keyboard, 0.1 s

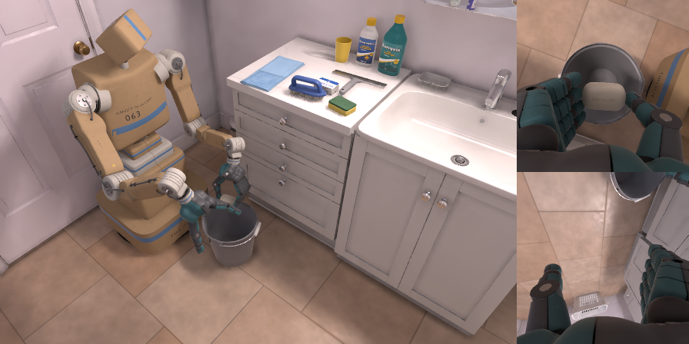R -200 1091 891, 43 90 1, 57 -28 77, 156, tips 0 -96 181, 43 93 184, 14 93 184, -14 93 184, -43 93 184. L -182 1314 1255, -15 92 -37, -95 -2 32, 78, tips 0 55 180, 43 -49 183, 14 -49 183, -14 -49 183, -43 -49 183. Camera 1710, -2 68 74, 100 3 0

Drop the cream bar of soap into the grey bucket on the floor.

R> f8 L> f8 x15
